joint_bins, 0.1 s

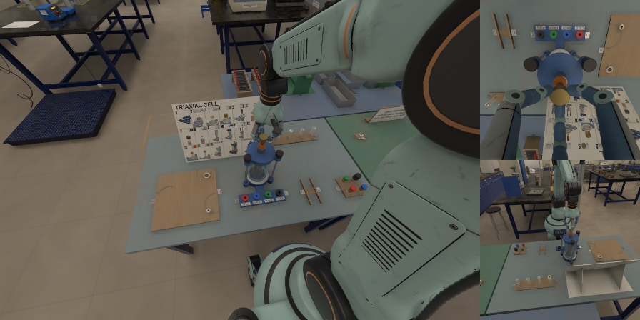R joints -7 7 107 -1 61 -53, 420 50 293, 0 0 -100, 50 87 0, 27, tips 0 -21 146, 18 11 146, -19 11 146. Torso joints 304. Base. Camera 41 198 718, 56 -9 -82, -16 -99 0

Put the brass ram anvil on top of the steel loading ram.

128 128 128 128 128 128 52 128 126 128 131 129 128 126 129 128 128 128 128 128
